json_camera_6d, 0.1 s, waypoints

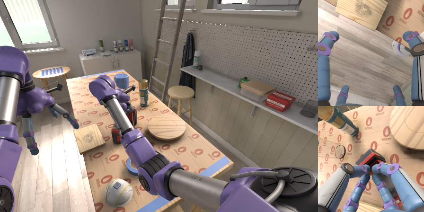R -191 22 885, 16 38 91, -22 92 -34, 14, tips 0 -16 179, 17 0 179, 0 17 178, -17 0 179. L -451 94 616, 0 84 54, 97 -13 20, 195, tips 0 110 179, 110 0 179, 0 -110 179, -110 0 179. Camera 1551, 0 -84 -54
{"right": {"position": [-0.191, 0.022, 0.885], "rotation": [0.962, 0.143, -0.232, -0.218, 0.915, -0.338], "gripper": 0.014, "thumb": [0.000, -0.016, 0.179], "index": [0.017, 0.000, 0.179], "middle": [0.000, 0.017, 0.178], "ring": [-0.017, 0.000, 0.179]}, "left": {"position": [-0.451, 0.094, 0.616], "rotation": [-0.235, -0.525, 0.818, 0.972, -0.127, 0.198], "gripper": 0.195, "thumb": [0.000, 0.110, 0.179], "index": [0.110, 0.000, 0.179], "middle": [0.000, -0.110, 0.179], "ring": [-0.110, 0.000, 0.179]}}

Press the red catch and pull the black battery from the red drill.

{"right": {"position": [-0.189, 0.024, 0.892], "rotation": [0.959, 0.149, -0.239, -0.226, 0.915, -0.335], "gripper": 0.014, "thumb": [0.000, -0.017, 0.179], "index": [0.017, 0.000, 0.179], "middle": [0.000, 0.017, 0.178], "ring": [-0.017, 0.000, 0.179]}, "left": {"position": [-0.452, 0.094, 0.617], "rotation": [-0.234, -0.525, 0.819, 0.972, -0.126, 0.198], "gripper": 0.195, "thumb": [0.000, 0.110, 0.179], "index": [0.110, 0.000, 0.179], "middle": [0.000, -0.110, 0.179], "ring": [-0.110, 0.000, 0.179]}}
